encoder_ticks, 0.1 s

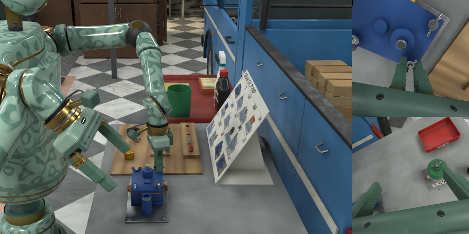R joints -5 61 53 141 120 -127 -98, 351 -431 345, 68 -2 -73, -15 -98 -12, 110. L joints 103 7 -125 94 -101 65 -102, 429 24 73, 1 0 -100, -24 97 0, 13. Torso joints 380. Base. Camera 438 -1152 763, 3 91 -40, 100 -3 1
1993,2742,2651,3649,3416,607,930,110,3225,2130,621,3115,898,2788,889,13,380,0,0,2048

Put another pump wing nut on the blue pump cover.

1994,2744,2649,3648,3415,608,930,110,3235,2116,602,3110,912,2774,588,32,380,0,0,2048
